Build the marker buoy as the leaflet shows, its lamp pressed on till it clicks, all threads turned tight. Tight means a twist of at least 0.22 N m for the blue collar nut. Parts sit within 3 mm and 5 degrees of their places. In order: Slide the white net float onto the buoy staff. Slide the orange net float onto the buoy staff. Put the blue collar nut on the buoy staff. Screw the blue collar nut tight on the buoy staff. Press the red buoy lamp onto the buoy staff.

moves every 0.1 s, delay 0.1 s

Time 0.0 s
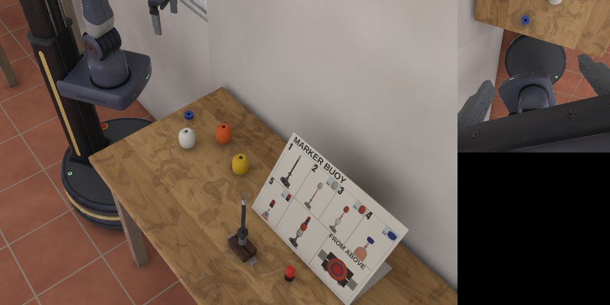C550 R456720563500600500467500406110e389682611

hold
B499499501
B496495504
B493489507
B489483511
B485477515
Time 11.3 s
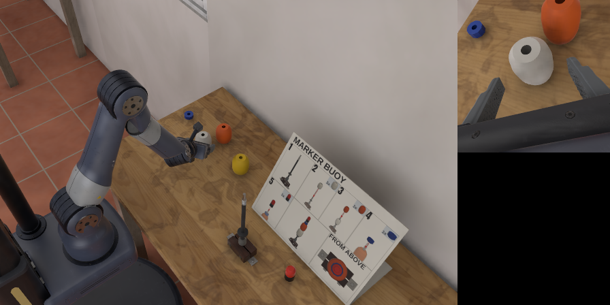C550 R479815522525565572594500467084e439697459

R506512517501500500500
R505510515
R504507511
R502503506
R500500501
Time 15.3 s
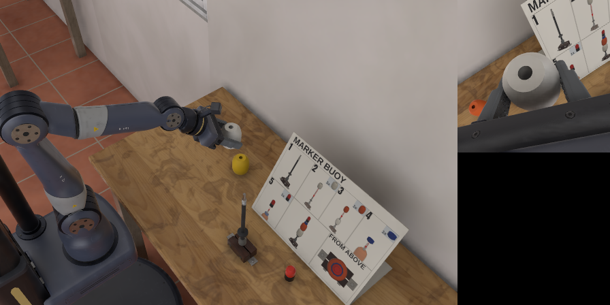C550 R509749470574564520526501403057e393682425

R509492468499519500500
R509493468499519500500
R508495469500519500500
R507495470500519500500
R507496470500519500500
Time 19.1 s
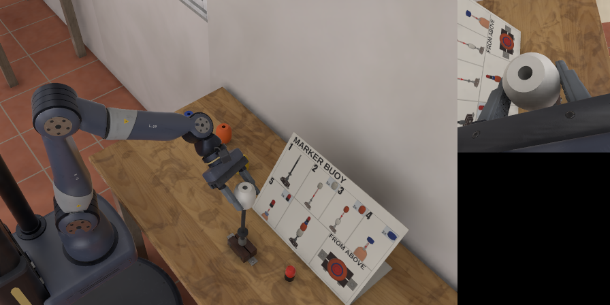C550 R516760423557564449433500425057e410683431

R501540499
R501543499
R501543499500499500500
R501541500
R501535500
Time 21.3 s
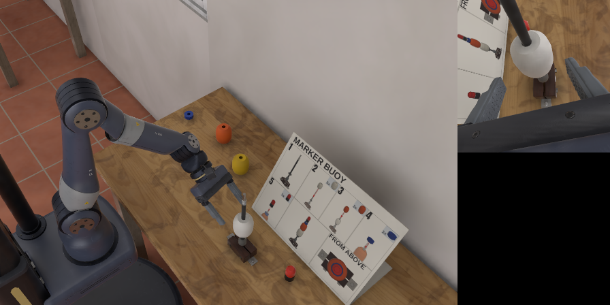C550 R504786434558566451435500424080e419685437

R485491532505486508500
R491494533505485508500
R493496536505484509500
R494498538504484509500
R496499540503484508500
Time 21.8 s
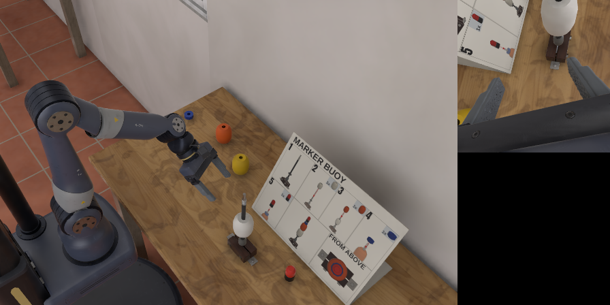C550 R496781453557577473458500409084e407683433

R497501542503483509500
R499502543503483509500
R500503544502484509500
R500504546501484509500
R501505547501484509500
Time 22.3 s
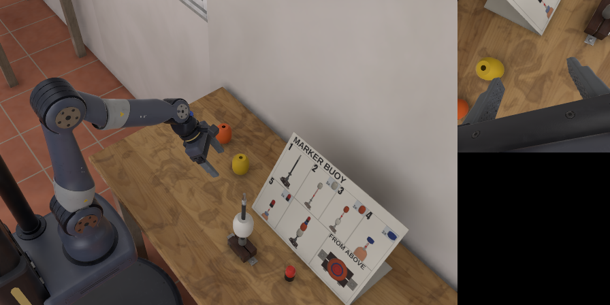C550 R495781476549587493487499401084e411683436

R502507547501484509500
R503508548500484509500
R503509548499484509500
R504510548499484509500
R505511547498484509500
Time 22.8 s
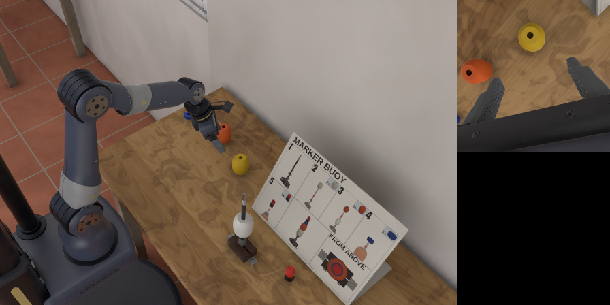C550 R496785502534594505517499402084e422688449

R504512543498485509500
R504514541498485509500
R504515537497484508500
R504515532496484507500
R503516526496484507500
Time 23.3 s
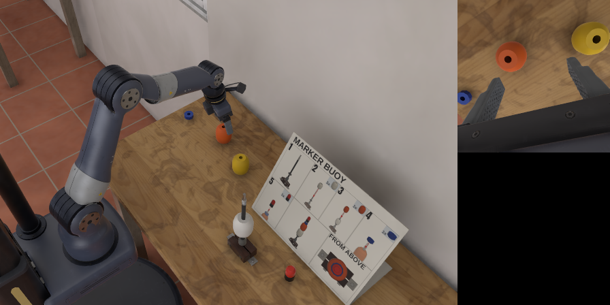C550 R499793526516598508546500411084e436699466

R502516520496485507500
R501514512496487506500
R500512506497489504500
R500509502498491503500
R500507501498493502500
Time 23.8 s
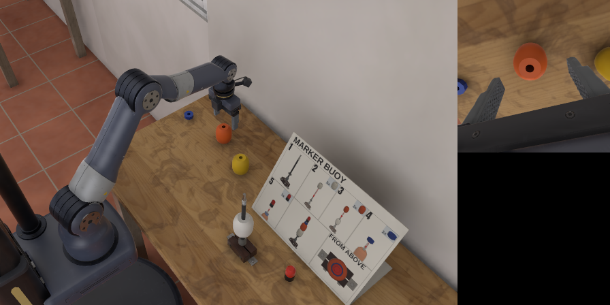C550 R500801536503600502568500426084e445711477

R500504500499496501500
R499502499499498501500
hold
hold
hold
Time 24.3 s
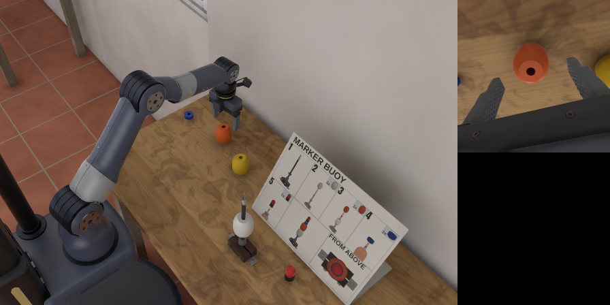C550 R500804537500600500573500432084e446714478

hold
hold
R500498498
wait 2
R499499499
hold
R499501499
R497509500
R495517501
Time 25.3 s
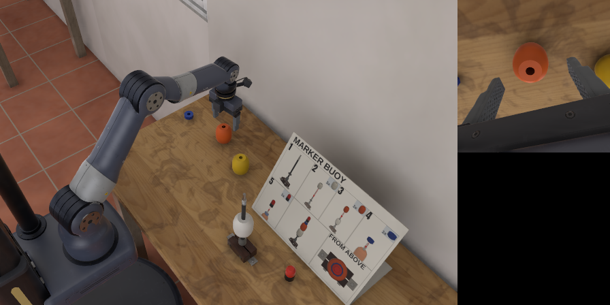C550 R500804536500600500573500432084e446714478

R495524501
R498526500
R499523499
R499517499
R499509499
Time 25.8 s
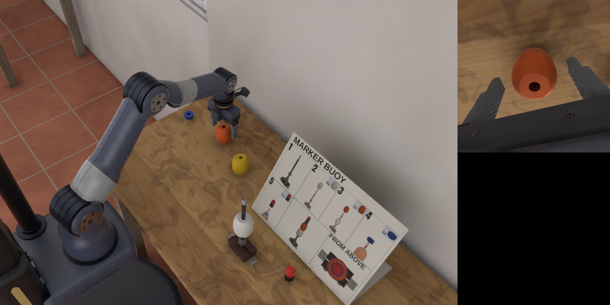C550 R498816537500600500573500432084e448718481

R500502499
hold
R500499499500500500460
R500499499500500500460
R500499499500500500460
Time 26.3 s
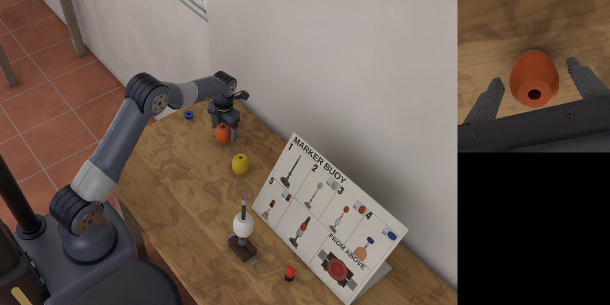C550 R498818537500600500573500432079e448719482

R500499499500500500460
R500499499500500500460
R499499499501500500460
R499499499501500500490
R499499499500500500490
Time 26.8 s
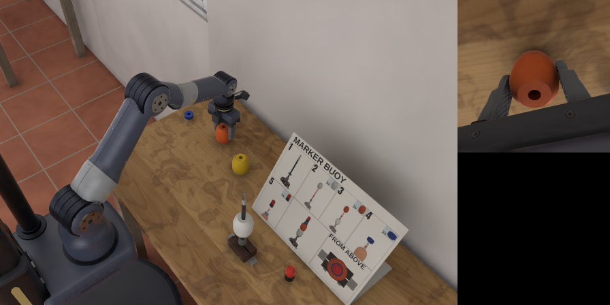C550 R498818537500600500573500432057e449719482

R500499499500500500490
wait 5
R500489499
R500477499
R500467496
R501463490499501500500
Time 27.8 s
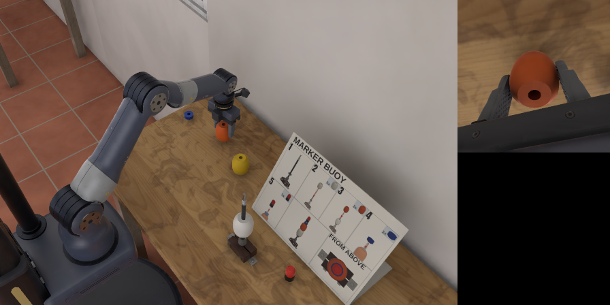C550 R498813537500600500573500432057e448717480

R504460480499504500500
R506460470500505500500
R507460465500506500500
R507461463500506500500
R508464463500506500500
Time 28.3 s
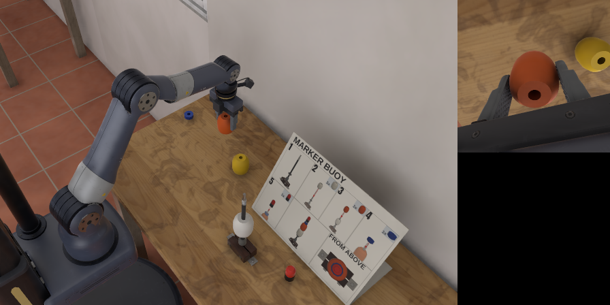C550 R501792525500600500568500427057e443705470

R508464462500507500500
R508465462499507500500
R509465460499507500500
R509468460500507500500
R509469459500508500500
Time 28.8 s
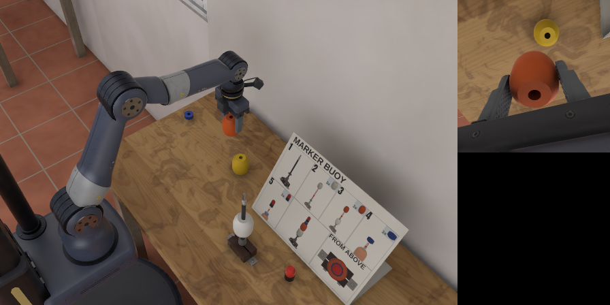C550 R506773505500600500558500419057e439696456

R509469457500509500500
R509470457500509500500
R509473456499508500500
R509475455499509500500
R508477454500510500500
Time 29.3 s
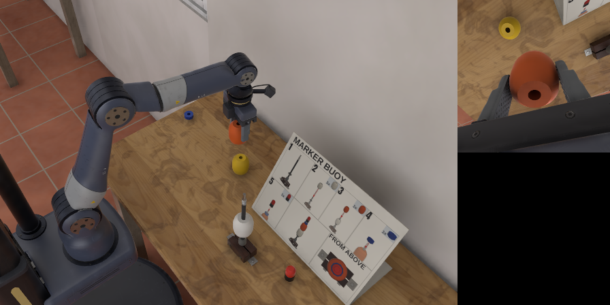C550 R511757482500600500545500411057e435691445

R508479453500510500500
R508481452499510500500
R507483451499511500500
R506485451500511500500
R505487449500511500500
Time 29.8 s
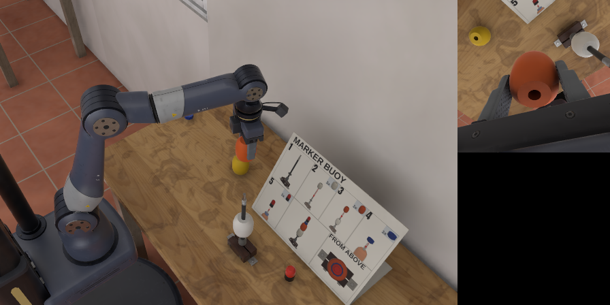C550 R515746456500600500526500404057e433689436

R505491450499512500500
R504493452499512500500
R503496457500510500500
R502498464500508500500
R501499473499507500500
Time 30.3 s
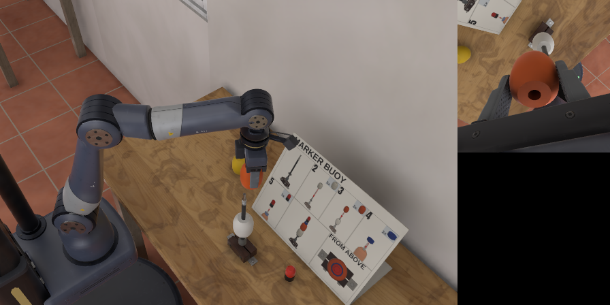C550 R518742429500600501506501400057e433689428

R500499481499505500500
R500499490
R500500496
hold
hold
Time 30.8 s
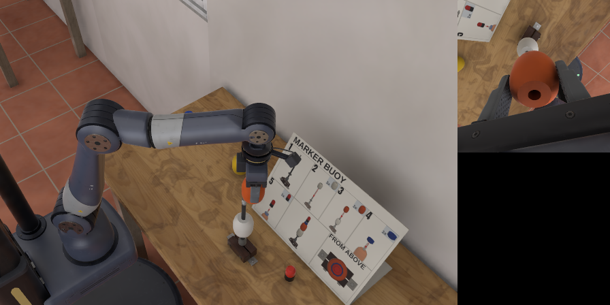C550 R518741420500600500498500400057e434689425

hold
R499499500
hold
R499499501
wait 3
R493501507
R487503513
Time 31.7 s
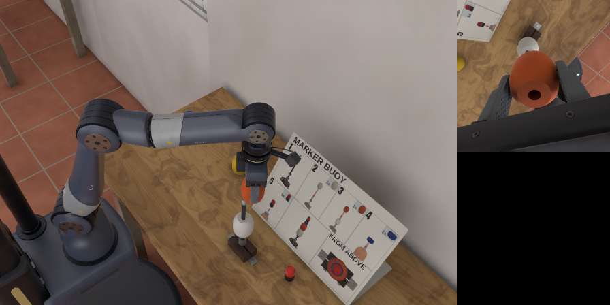C550 R518741420500600500498500400057e434689425

R487504513
R491505510
R495508505
R498511502
R500512500
